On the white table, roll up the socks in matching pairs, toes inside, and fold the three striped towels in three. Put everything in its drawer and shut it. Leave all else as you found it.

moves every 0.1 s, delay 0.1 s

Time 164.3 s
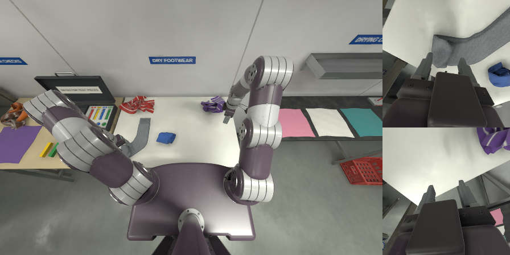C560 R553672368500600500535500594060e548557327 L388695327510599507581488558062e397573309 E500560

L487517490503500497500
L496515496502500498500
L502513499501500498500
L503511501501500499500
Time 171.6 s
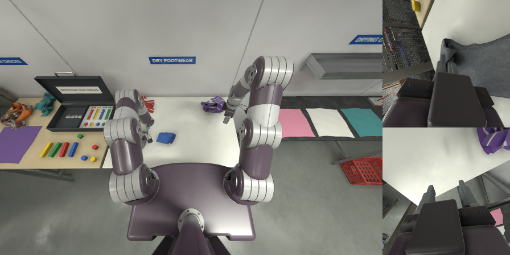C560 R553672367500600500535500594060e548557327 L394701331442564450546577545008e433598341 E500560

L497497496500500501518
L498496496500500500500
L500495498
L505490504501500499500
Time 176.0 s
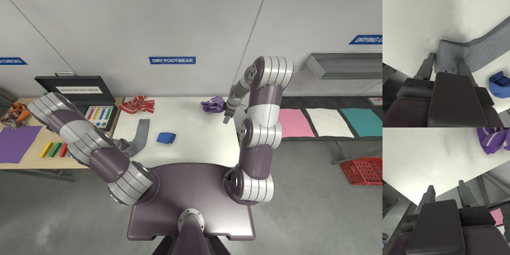C560 R553672368500600500535500594060e548557327 L390704328507598517575483564058e391579314 E500560

hold
hold
L502501501501500499491
L503500501502500498484
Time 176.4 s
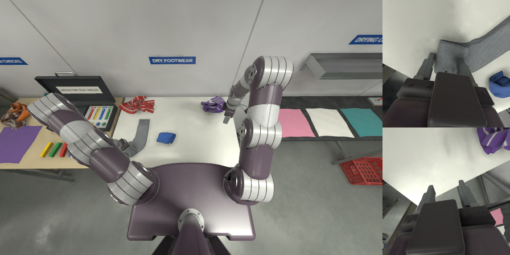C560 R553672368500600500535500594060e548557327 L391704328508598518575482563049e390579314 E500560

L502500501502500498500
L502500501502500498490
L503500501502499497490
L503500501502499497490
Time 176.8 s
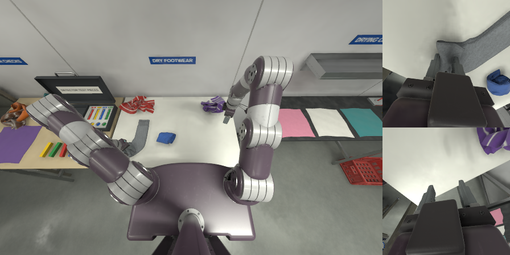C560 R553672368500600500535500594060e548557327 L391704329512597521574477563032e389580313 E500560

L502499502503500497500
L502500501504500496490
L502500501505500495490
L503499501505500494493
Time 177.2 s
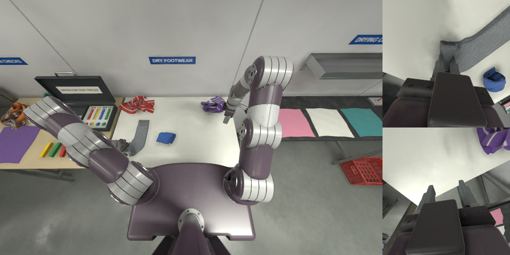C560 R553672368500600500535500594060e548557327 L392704330517595526573470562015e387581311 E500560

L503499501505500494493
L503499501504500495495
L502499500503500497495
L502499500501500499495
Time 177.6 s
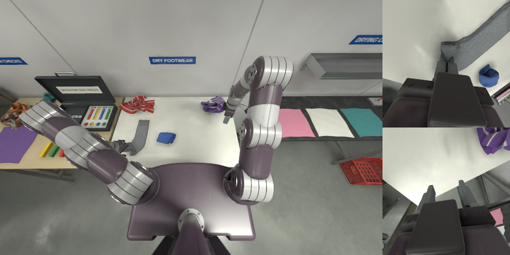C560 R553672368500600500535500594060e549557327 L393704330524592532570461560009e385582308 E500560

hold
hold
hold
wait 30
L500497499497499504500
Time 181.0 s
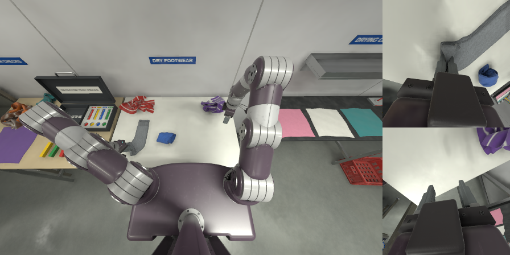C560 R553672368500600500535500594060e549557327 L393704331524592532570461560009e385582309 E500560

L499495498494497507500
L499494498493496509500
L500494498492496510500
L500493498492497510500
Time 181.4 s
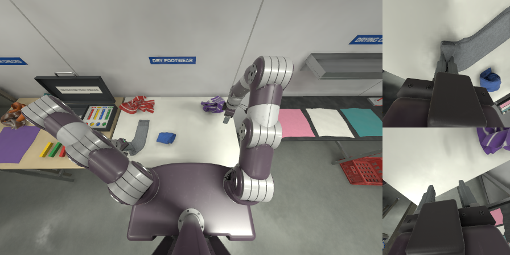C560 R553672368500600500535500594060e548557327 L392702330511597523571476566009e390577313 E500560

L500493498492497509500
L500494499492495509500
L501494499491494509500
L501494499491494508500
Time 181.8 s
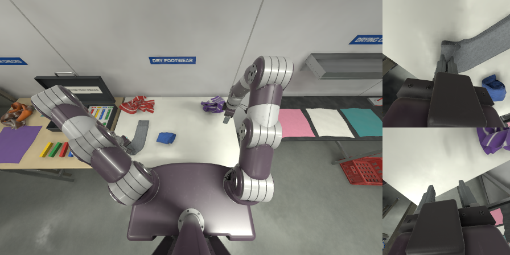C560 R553672368500600500535500594060e549557327 L392700330497599512568493573009e399573318 E500560

L502495500492495507500
L502495501493495507500
L501495500493495508500
L500496499492494508500
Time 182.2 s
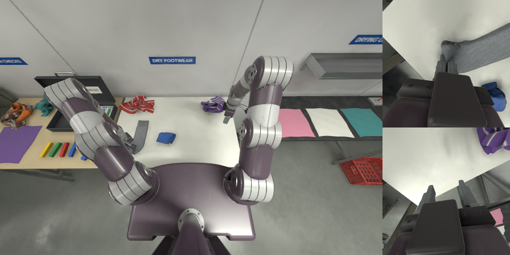C560 R553672368500600500535500594060e548557327 L392697331486599501563508577009e406572324 E500560

L501497499491494509500
L502497499490493510500
L502497499490493510500
L502499500489493508500
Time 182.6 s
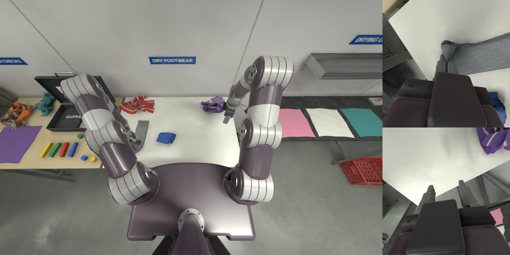C560 R553672368500600500535500594060e548557327 L393696331474595485553527580008e413573330 E500560

L503500500489494507500
L504500501489494507500
L504499502489494507500
L505499503489494507500
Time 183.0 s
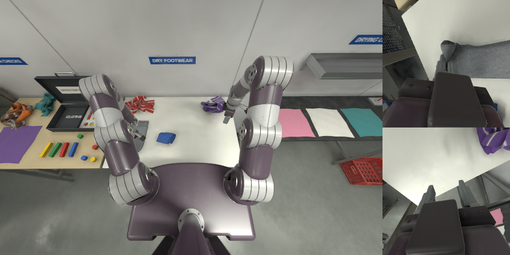C560 R553672367500600500535500594060e548557327 L394697332467589467542545579008e420578335 E500560

L505500504490494507500
L505501504490495507500
L505502504489495507500
L505503504488496507500
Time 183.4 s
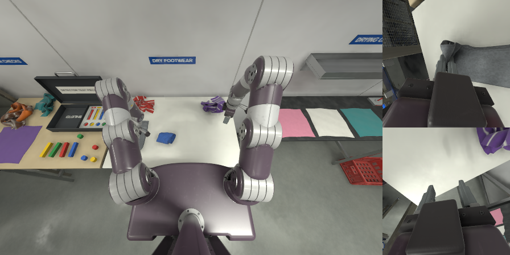C560 R553672367500600500535500594060e548557327 L396697334462579451531560573008e425587340 E500560

L506505505487497506500
L507508506487497506500
L506508504490497505500
L503504501495499503500
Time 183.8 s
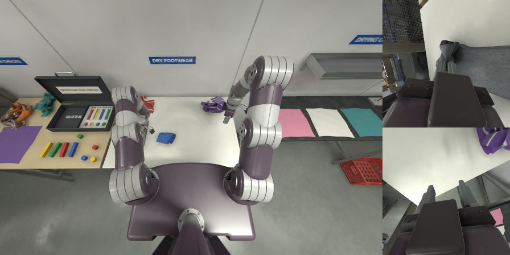C560 R553672367500600500535500594060e548557327 L399700336459566437523575563008e430600344 E500560

hold
hold
hold
L500499497500500500510
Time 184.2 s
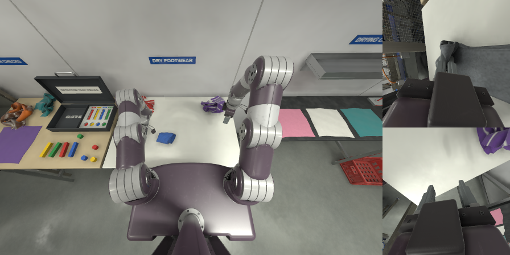C560 R553672367500600500535500594060e548557327 L399700336458565436522575562008e430601344 E500560

L499498495500500500520
L499496495
L500494498
L504489505501500500500
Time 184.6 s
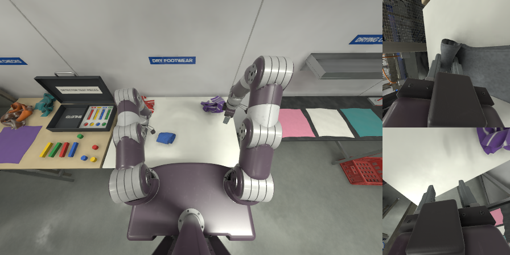C560 R553672367500600500535500594060e548557327 L399699335458565436522575562028e430599344 E500560

L508485512503500499505
L510484515505500498500
L509485514505499498505
L505488507508499497500
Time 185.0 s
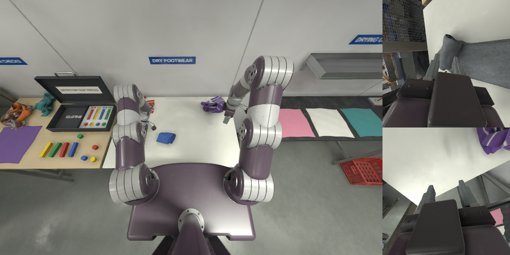C560 R553672367500600500535500594060e548557327 L402693341460569440524571566038e433593343 E500560

L501491501511500496505
L497494497513500496500
L496495495513500495506
L496495494513500495500
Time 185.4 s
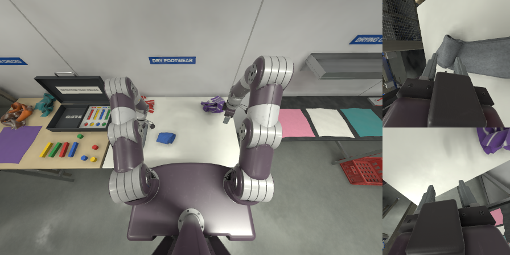C560 R553672367500600500535500594060e548557327 L402691341464581453528557577049e430582340 E500560

L496495494513500495505
L496497494512500495500
L496498494512500495506
L497499494514500495500
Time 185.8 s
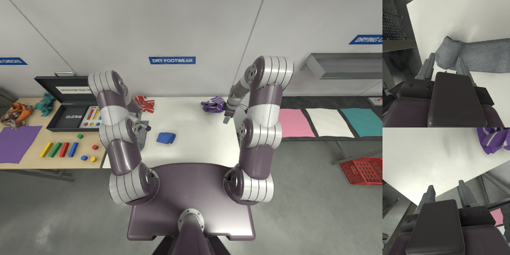C560 R553672367500600500535500594060e548557327 L400690339470590469531540586060e425573334 E500560

L498499495515500495507
L499501495516500495500
L499502495516500494506
L500503496515500494500
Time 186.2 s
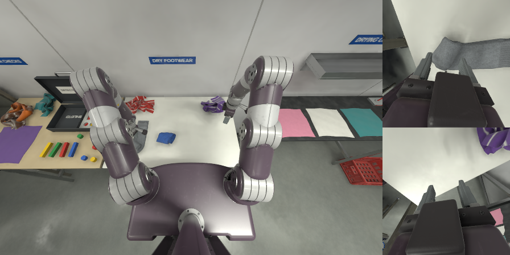C560 R553672367500600500535500594060e548557327 L399690337477597491533517593073e419567329 E500560

Re500502501 L500503496513499494507e487499483
Re501501500 L500504496512499495500e493503476
Re500500500 L501504495511500496500e500507469
Re500501501 L503504494510500496500e506510462
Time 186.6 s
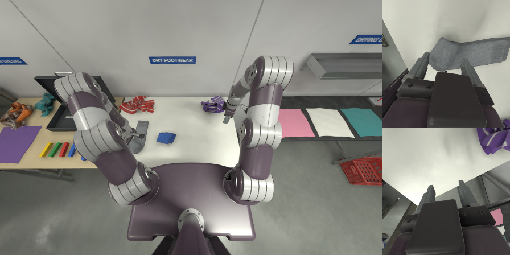C560 R553671367500600500535500594060e549557327 L398692337484598509533497594080e416568319 E500560

Re500501501 L503503493507500497500e509511466
L502502494e505506483
Le500502496
hold
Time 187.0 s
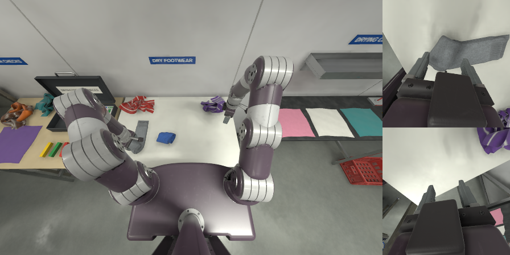C560 R553671368500600500535500594060e548557327 L398693336486598515533490594080e418570311 E500560

hold
hold
L497500495501506500494
L492502492502511500487
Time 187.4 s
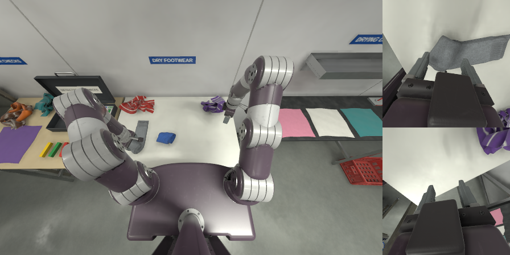C560 R553671368500600500535500594060e548557327 L398693335487598516536490593074e418571308 E500560

L491503491503513501500
L493504493503513501494
L495506495502513501500
Re500500500 L497507496502512500500e503515486
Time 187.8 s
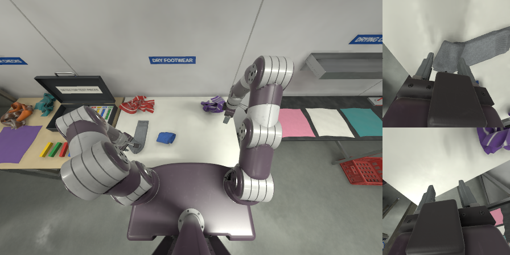C560 R553671368500600500535500594060e548557327 L395695333490597522554487583061e421578297 E500560

L499509498502508500500e499513494
Re500501500 L500512499502503499497e497512499
L501515500502500499500e494513504
Re500500501 L501516500502499499500e494513504
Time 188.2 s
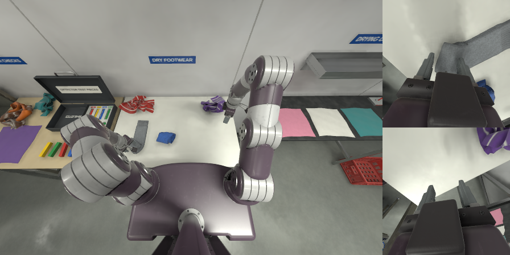C560 R553671368500600500535500594060e548557327 L394700333493597525559484579058e420583296 E500560

L501511499e495509503
L501503499501500500500
hold
hold
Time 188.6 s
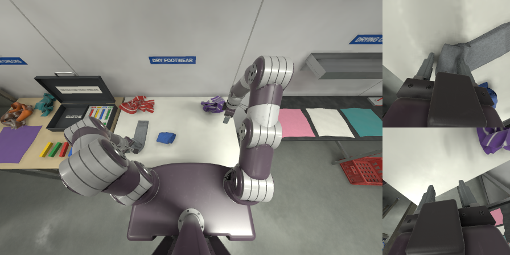C560 R553671368500600500535500594060e548557327 L394703333493596526559483579058e419585297 E500560

hold
L500500499
L501500499500500500492
L502500500501500499500
L502500502502500498485
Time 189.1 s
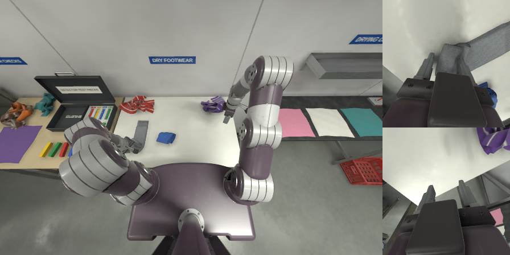C560 R553671368500600500535500594060e548557327 L395703333494596527559482579050e419586296 E500560

L502500502503500498500
L502500501503500498490
L502500501502500498490
L502500501502500498490
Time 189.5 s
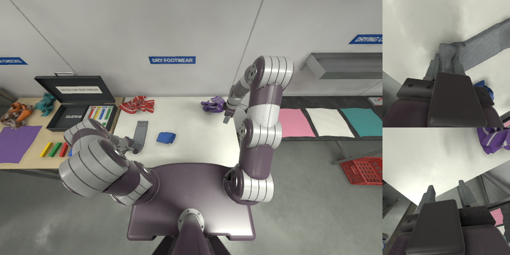C560 R553671368500600500535500594060e548557327 L395703334497595531558477578033e418586296 E500560

L503500501504500497500e495500500
L503500501505500496490
L502499501506500496490
L502499501506500496492
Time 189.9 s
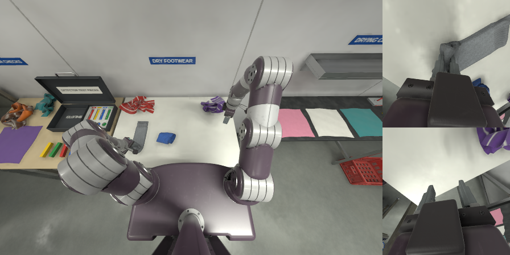C560 R553672368500600500535500594060e548558328 L396704335502593537557469576016e416587295 E500560

L502499501506500496492
L502499501505500496494
L502499500502500498494
L501500500501500499495
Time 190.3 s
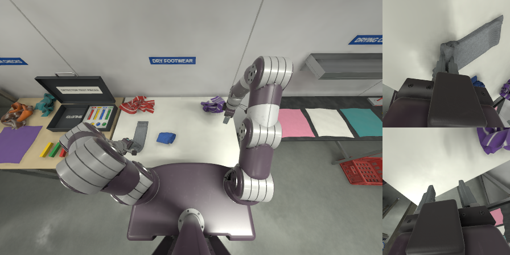C560 R553672368500600500535500594060e548558328 L397703336506590543555461574010e415588293 E500560

L501500499500500500500
hold
hold
hold
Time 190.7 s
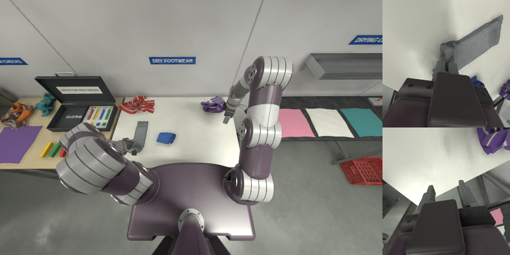C560 R553672368500600500535500594060e548558328 L397703336506590543555462574010e415588293 E500560

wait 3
Re500500499 L500497498497498503500e500493506
L499495497493496505500
L499494497490495507500
L499495498490495507500
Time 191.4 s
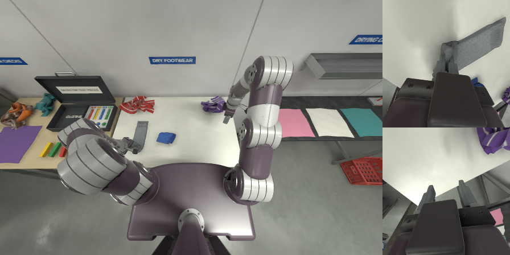C560 R553672368500600500535500594060e548557327 L396702335498594535553471580010e417584296 E500560

L499494499490496507500
L499495498490495506500
L499495499489493506500
L500494499487492506500
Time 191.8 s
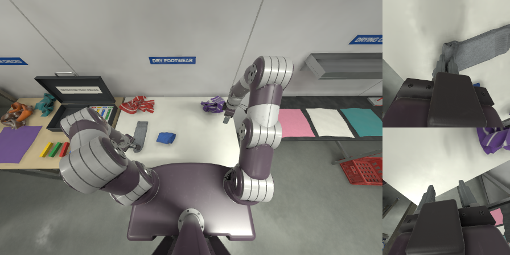C560 R553672368500600500535500594060e548557327 L396700335487597520549489587010e419579304 E500560

L501494500486491506500
L501494500487491507500
Re500500499 L501495500487491507500e504495534
Re499501500 L501494500487490506500e506499531
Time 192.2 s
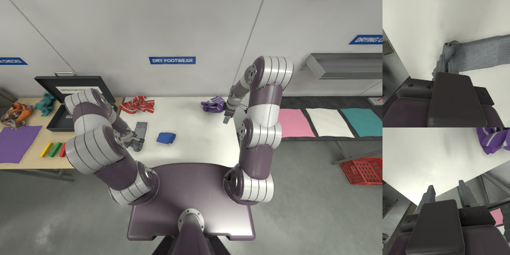C560 R553672368500600500535500594060e548557327 L396697335477597499537510592010e419574318 E500560

L501496500487490506500
L501497500487491506500
L502499501487492505500
L502499502487492503500
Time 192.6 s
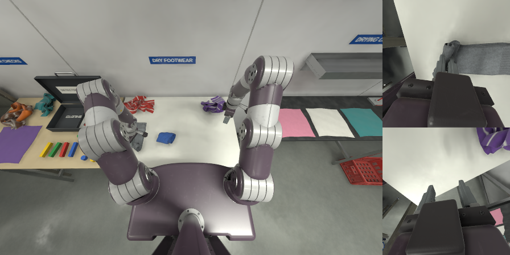C560 R553671368500600500535500594060e548557327 L396696335471593477523530593010e422577329 E500560

L503500503488491503500
L504500504488492503500
L504500505488492502500
L505500505488492502500
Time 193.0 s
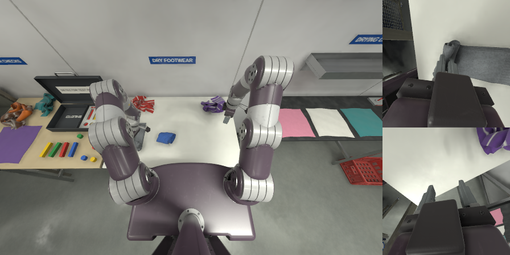C560 R553671367500600500535500594060e548557327 L398696337472586457511547588010e424584335 E500560

L505500505488492502500
L506501506487492502500
L506503506487493502500
L506505507486495501500
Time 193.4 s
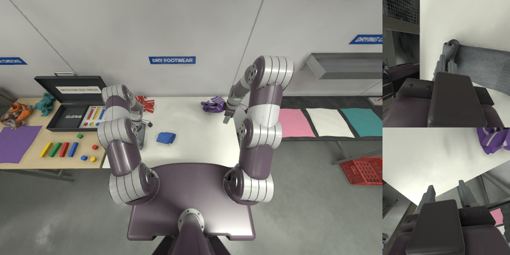C560 R553671367500600500535500594060e548557327 L401697340476576439500563578009e426595340 E500560

L507507507486496500500
L507509507487496500500
L505507504492497501500
L502503500497499501500
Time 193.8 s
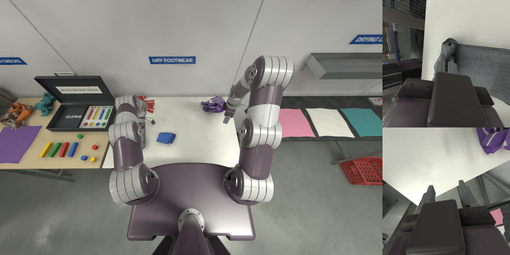C560 R553671367500600500535500594060e548557326 L403700343480564426496575566009e427611342 E500560

hold
hold
hold
L500498496500500500510
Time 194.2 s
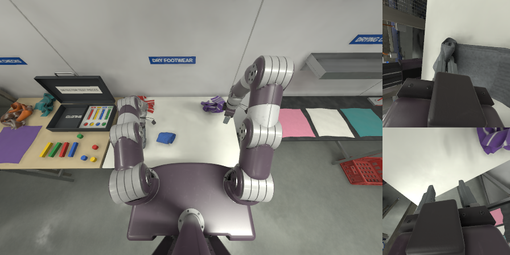C560 R553671367500600500535500594060e548557327 L403700343480564426496575566009e427612343 E500560

L500496494500500500521
L500495494
L500493498
L502490506502500500500
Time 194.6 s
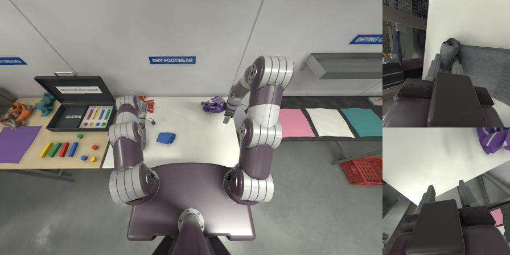C560 R553671367500600500535500594060e548557327 L403698342480564426496575566030e427609343 E500560

L504486514504500500505
L505484517504500500500
L505484516505500501505
L502487510509500501500
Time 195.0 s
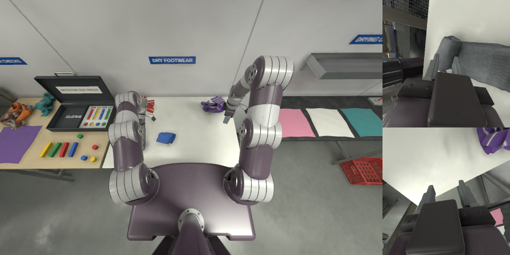C560 R553671367500600500535500594060e548557327 L405692348479568430496571570040e429604343 E500560

L500491502512500501506
L498493495513500500500
L497493494514500500505
L497494494514500500500
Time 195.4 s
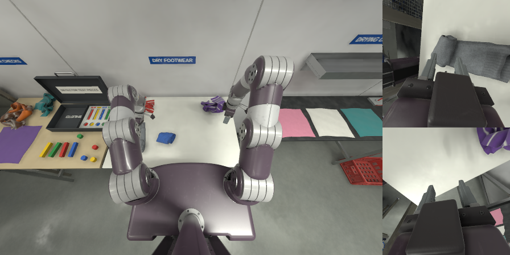C560 R553671367500600500535500594060e548557327 L404690348479580444496557582051e428590340 E500560

L497495493513499501506
L498496493513499501500
L499497494514500501507
L499498494515500501500
